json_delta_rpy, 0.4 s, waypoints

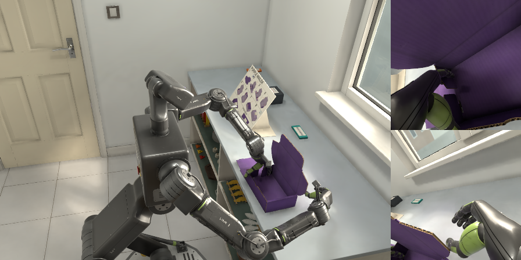R 637 -143 868, -4 86 -50, 100 4 -1, 34, tips 15 23 124, 21 71 125, 4 72 125, -12 72 122, -28 74 110. L 490 88 793, -29 9 -95, -93 -25 26, 96, tips 15 23 117, 25 -116 118, 4 -117 119, -12 -117 116, -28 -113 96. Base. Camera -123 -1035 1905, 22 80 -56, 97 -25 1

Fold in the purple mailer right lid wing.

{"right": {"position": {"x": -48.4, "y": 10.6, "z": 1.4}, "rotation": {"roll": 0.1, "pitch": 0.1, "yaw": -0.3}, "grip": 0.36, "thumb": {"thumb_x": 0.0, "thumb_y": -1.2, "thumb_z": 0.0}, "index": {"index_x": 0.0, "index_y": 0.4, "index_z": 0.0}, "middle": {"middle_x": 0.0, "middle_y": -0.1, "middle_z": -0.3}, "ring": {"ring_x": 0.0, "ring_y": -0.1, "ring_z": 0.0}, "little": {"little_x": 0.1, "little_y": -0.2, "little_z": 0.0}}, "left": {"position": {"x": -3.9, "y": -0.2, "z": -5.6}, "rotation": {"roll": 2.0, "pitch": 2.3, "yaw": -0.9}, "thumb": {"thumb_x": 0.0, "thumb_y": -0.1, "thumb_z": 0.0}, "index": {"index_x": -21.9, "index_y": 9.2, "index_z": 0.3}, "middle": {"middle_x": 12.0, "middle_y": 1.9, "middle_z": 0.5}, "ring": {"ring_x": 0.1, "ring_y": -0.2, "ring_z": -0.1}, "little": {"little_x": -0.2, "little_y": -1.0, "little_z": -1.3}}, "base": {"forward": 0.0, "left": -0.1, "turn_left": 0.0}}
